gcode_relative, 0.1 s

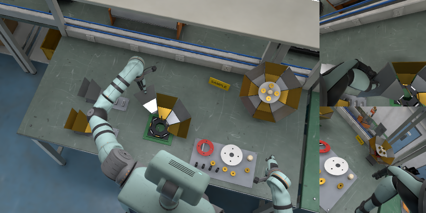R 393 -294 202, 0 0 -100, 97 25 0, 81, tips 13 -10 103, 17 85 106, 3 88 105. L 460 390 201, -33 -56 -76, -38 -66 65, 0, tips 13 -33 104, 20 -44 105, 6 -44 105. Base. Camera -157 -80 1718, 35 22 -91, 50 -87 -1

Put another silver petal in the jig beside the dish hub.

T2 G91 G1 X-1.6 Y-1.7 Z-14.8
